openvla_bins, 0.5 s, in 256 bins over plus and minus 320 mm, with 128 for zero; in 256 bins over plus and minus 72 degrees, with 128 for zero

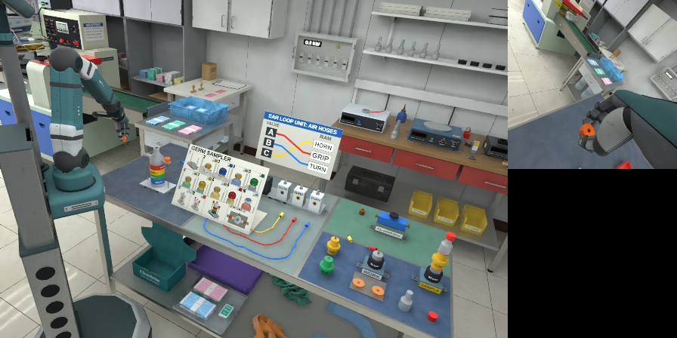R -656 -163 1693, -8 88 47, 8 -47 88, 19, tips 15 27 124, 25 59 126, 7 62 126. Base. Camera 1786, 9 -88 -47

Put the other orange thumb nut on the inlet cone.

128 128 128 128 128 128 9 128 128 128 128 128 128 128 128 128 128 128 105
